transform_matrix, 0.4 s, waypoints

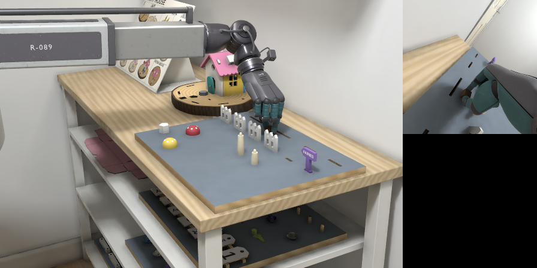R 728 -227 40, 0 0 -100, 3 -100 0, 0, tips 15 34 121, 16 63 122, 6 33 81, -8 30 73, -17 30 64. Base. Camera 16 -1266 505, 42 83 -36, 89 -46 -3
matrix: 1.000 0.026 0.001 0.728 0.026 -1.000 0.004 -0.227 0.001 -0.004 -1.000 0.040; gripper: 0.000; thumb: 0.015 0.034 0.121; index: 0.016 0.063 0.122; middle: 0.006 0.033 0.081; ring: -0.008 0.030 0.073; little: -0.017 0.030 0.064
base: 0.000 0.000 0.000

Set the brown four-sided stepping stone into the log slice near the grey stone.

matrix: 1.000 0.026 0.001 0.729 0.026 -1.000 0.004 -0.222 0.001 -0.004 -1.000 0.051; thumb: 0.017 0.052 0.115; index: 0.019 0.046 0.117; middle: 0.007 0.032 0.074; ring: -0.008 0.028 0.067; little: -0.016 0.030 0.060
